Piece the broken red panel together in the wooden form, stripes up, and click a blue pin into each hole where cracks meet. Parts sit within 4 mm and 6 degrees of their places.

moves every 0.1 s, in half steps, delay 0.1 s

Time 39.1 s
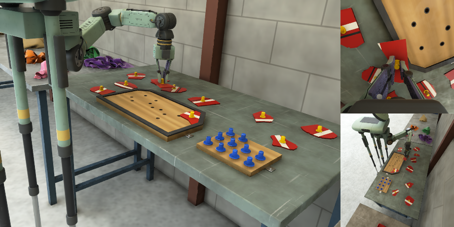C523 R498597566499600501403500476011e427541621

R501498393500490500500e580510471
R502500394498488501500e576492459
R502500394498488501500e578500455
R501500393499488498500e584512450
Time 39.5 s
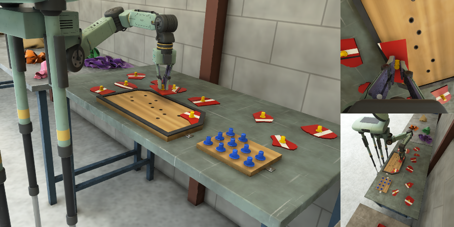C523 R498597543500600501405500468011e443540614

R503500392499488498500
R504498393498488501500
R502498390498488501500e579512428
R501500393499490498500e574516423
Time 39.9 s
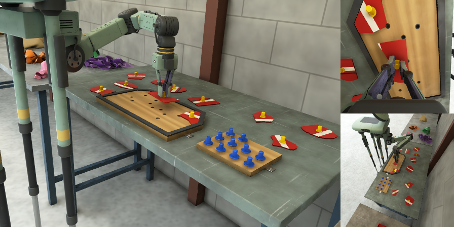C523 R499597519499600501408500460011e461539601

R502502394499490498500e563500418
R502502394499488498500e551486413
R502508399497488499500e545490414
R502516410498490501500e538498423
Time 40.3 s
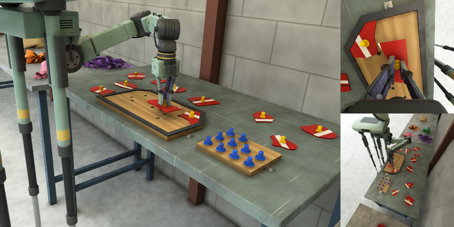C523 R499597496500600501412500452011e475540583

R501530436498492501500
R501540463499496498500
R500528487499498498500
hold
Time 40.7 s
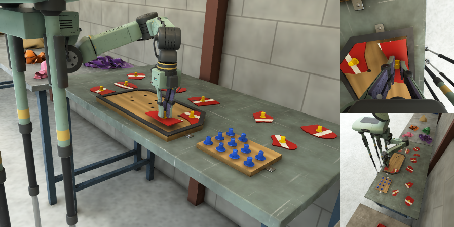C523 R500603482499600501415500447011e482541570

hold
R501500502
hold
hold
hold
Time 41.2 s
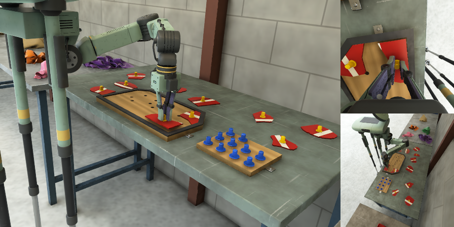C523 R500604481500600500415500447011e482542570

R500502500
hold
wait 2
R500506500500502500500
R500512500500504500500
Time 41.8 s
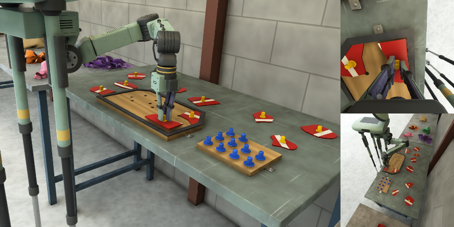C523 R500604481500600500415500447011e482542570

R500514500
R500512500
R499508498
R499504494
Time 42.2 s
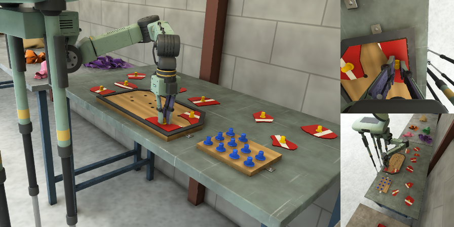C523 R500607481500600500414500448011e483544570

hold
hold
hold
R500502500500500500512
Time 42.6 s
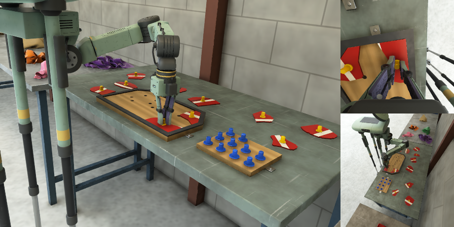C523 R499607480500600500414500448011e483544569

hold
hold
hold
R501486502
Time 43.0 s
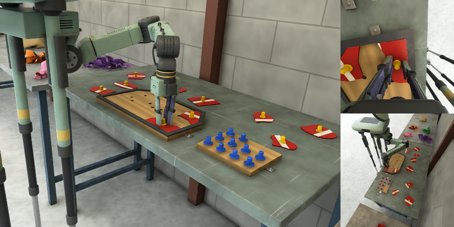C523 R499608480500600500414500448023e483544569

R501460506e490476503
R504450528500500500511
R506460561
R511478587
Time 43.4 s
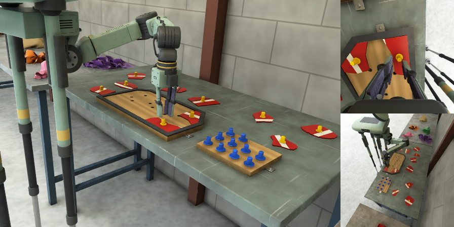C523 R500600485500600500414500448026e481540571

R512492603e455504586
R513498609500502500500e449506587
R514500610e445512584
R514500606e445514575
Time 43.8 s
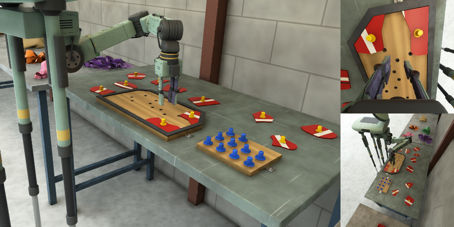C523 R503598507500600499414500449034e471541589

R514502610e441514571
R513500611
R513500611
R513500609503502501500
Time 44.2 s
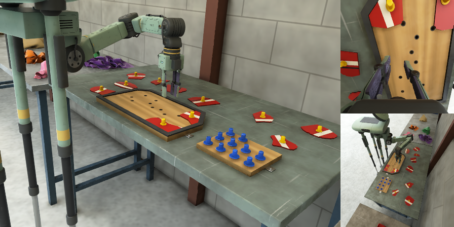C523 R505598530500600499414500449034e459545605

R515500608e442512545
R513500609e442512540
R512500607e444510535
R515500608e448512530
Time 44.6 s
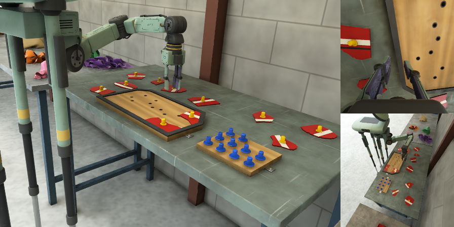C523 R508598554500600500413500450034e446549615

R513500609500502500500e453514526
R514500606e458516523
R513500609e462512518
R513504604e469512514
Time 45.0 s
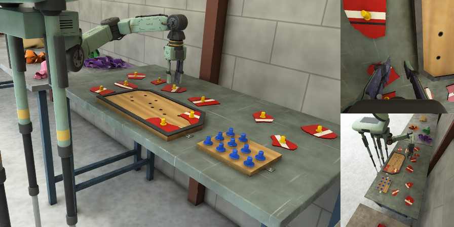C523 R511598577500600499413499451034e435552622

R514510602e473514513
R512522580e484516509
R505534556e486516508
R503534530502502499500
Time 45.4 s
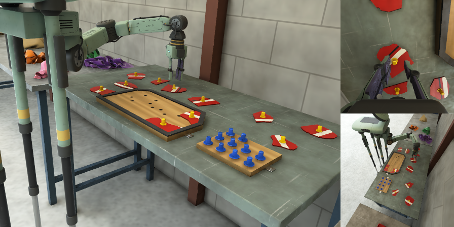C523 R513601597500600499413499451034e429555624

hold
R501504502
hold
hold
R499520498500500500493
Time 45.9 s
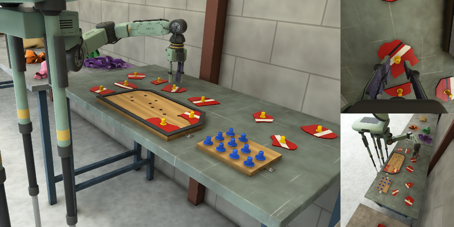C523 R513605599500600500413500452034e428557625

R499538498500500500489
R499538498
R499524498500500500473
hold
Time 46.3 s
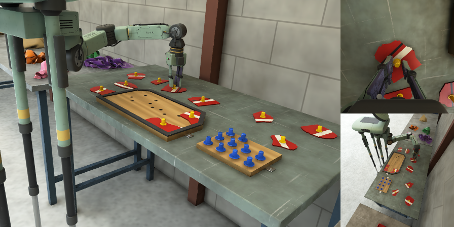C523 R513610599500600500413500452023e427561626

hold
hold
R499472498
R498444492500496500500e500468496
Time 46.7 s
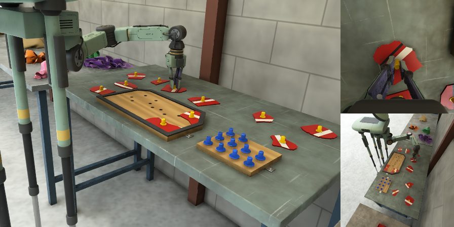C523 R513612599500600500413500452012e427561626

R492434473500486500500e502454492
R485438451500476500500e504458491
R477458428501472502500e507470492
R472480411498470501500e511478492
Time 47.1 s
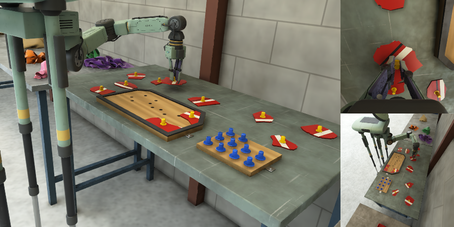C523 R511599593500600500418500443012e428554624

R470496403498470501500e515480490
R471498400498470501500e518478488
R472500402500470500500
R470500403498470501500
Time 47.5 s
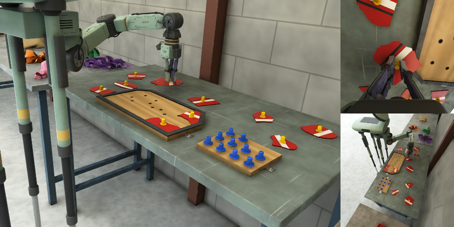C523 R505596573500600501432500426012e431548622

R469500401498468501500e532472478
R470500403498470501500e534468475
R470500403498470501500e538468470
R472500402498470501500e545474466
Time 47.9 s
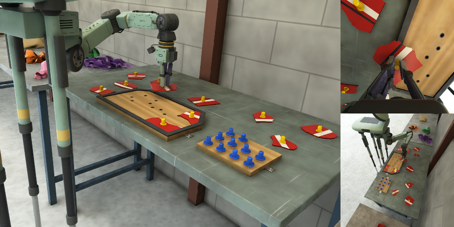C523 R499596552500600501451500413012e437542618

R472500402497470499500e559500466
R471500400499470498500e563500461
R470500403500470500500e567502455
R470502403498468501500e569504447
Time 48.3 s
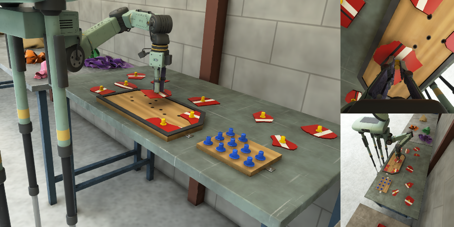C523 R493597531500600500471500404012e449539610

R473510408498468501500e563502448
R476518418498470501500e563516448
R482530442500480500500e549526464
R489538467499488498500
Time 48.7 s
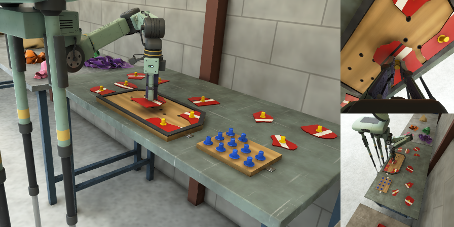C523 R487598511500600500493500400012e464540598

R495528487
hold
R501500502498500501500
hold
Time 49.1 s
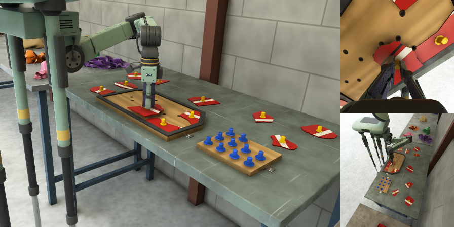C523 R485604507500600500499500400012e467543595

hold
R500504500500504500500
R500508500500506500500
R501508502
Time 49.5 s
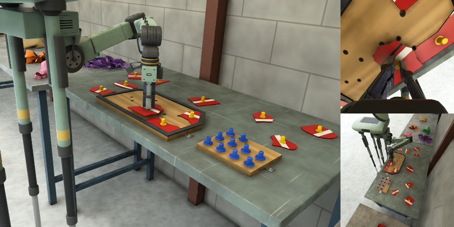C523 R486604507500600499498499400012e467544596

R501508502
R500508500
R499510498
R498508496
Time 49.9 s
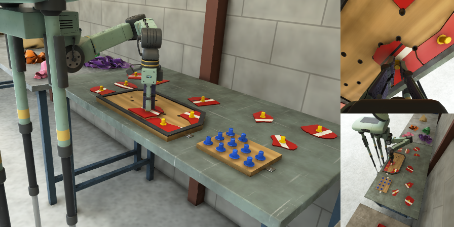C523 R486606507500600499496499400012e468545596

R498504496
R498502496
hold
hold
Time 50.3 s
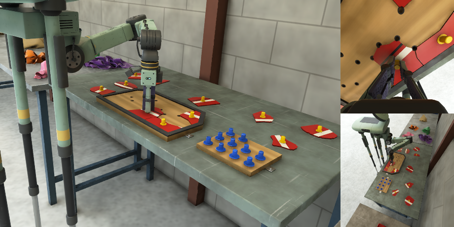C523 R485607506500600500496500400012e468545596

hold
R500502500500500500511
hold
hold
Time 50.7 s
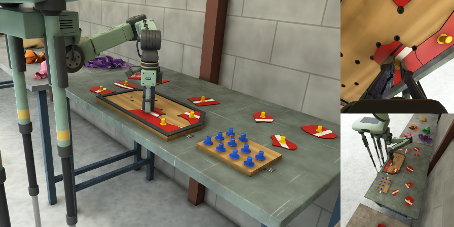C523 R485607506500600500496500400015e468545595

hold
hold
hold
R501486502
R501460506
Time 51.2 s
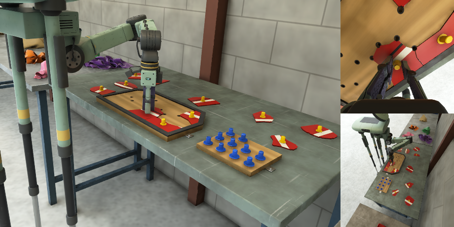C523 R485607506500600500496500400023e468545595

R496450527500500500511
R490462562
R485480590e429506570
R483492607e411516583
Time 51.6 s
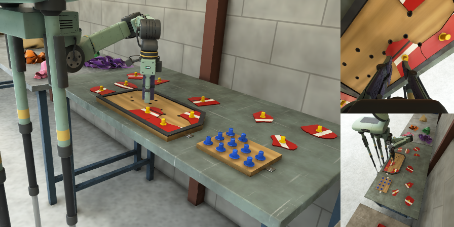C523 R484599515500600499496499400029e463544601

R484498609
R484500613
R483500612
R483500612e393528551
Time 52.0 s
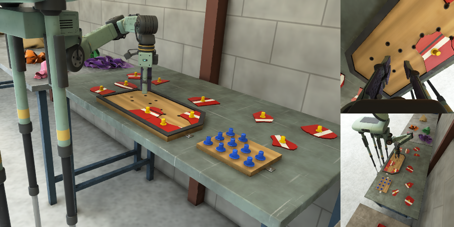C523 R480598539500600499496499400034e442549618

R484502609e384500538
R483502612503498501500e384498529
R484500609e389492517
R484500609e393490508
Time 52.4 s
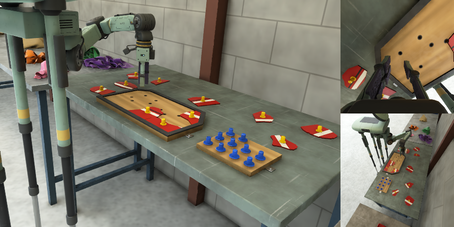C523 R476598563500600499497499400034e417553627

R483500612e400500504
R484500609e409488495
R485500611e418490492
R484498609e437506493
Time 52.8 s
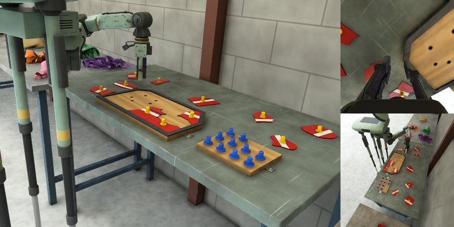C523 R473598587500600499497499400034e395552627

R485500611e444510494
R484502609e449486486
R483500612e454484486
R484498609502498499500e471502493
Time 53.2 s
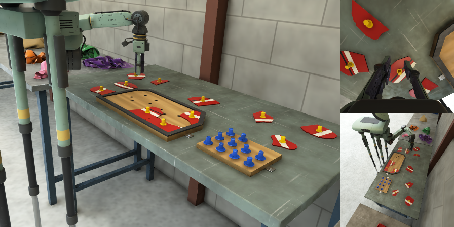C523 R469598610500600499497499400034e382552625

R486500612e480510497
R486502612e490508499
R486504608
R486510601
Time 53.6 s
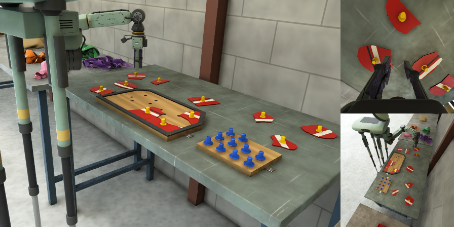C523 R465598634500600499498499400034e377553624

R489520585
R493534558501498502500
R497534529
R501518511
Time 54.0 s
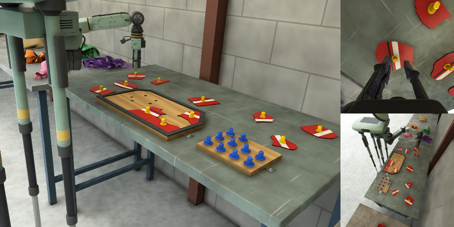C523 R462603650499600499499499400034e377557625

hold
hold
hold
hold
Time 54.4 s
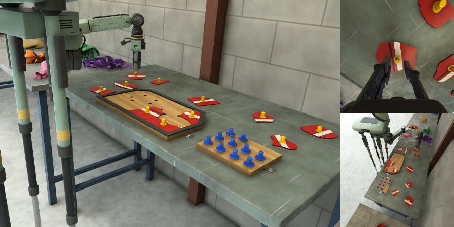C523 R462604651499600500499499400034e377558625

R500522500500500500493e495502498
R497540499500500500489
R497538499
R500524500500500500469
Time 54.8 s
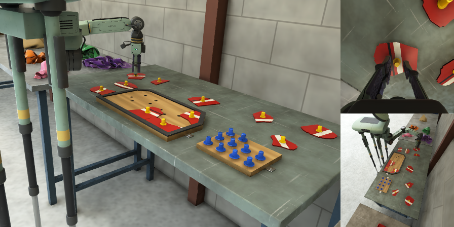C523 R462610651499600500499500400027e377559625

hold
R500500500
hold
hold
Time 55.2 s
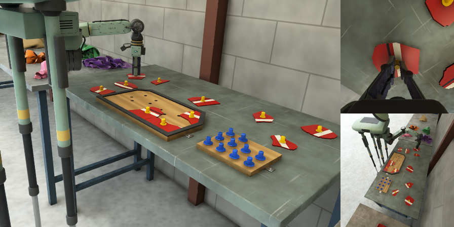C523 R462612651499600500499500400012e376561625

hold
hold
R497498499
hold
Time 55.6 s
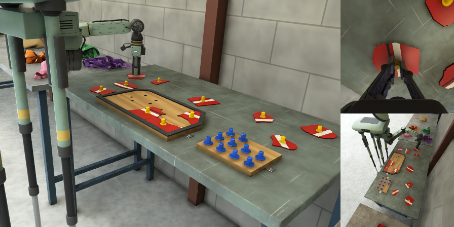C523 R462612651499600500499500400011e376561625

hold
hold
R501474497
R502446492500502500500
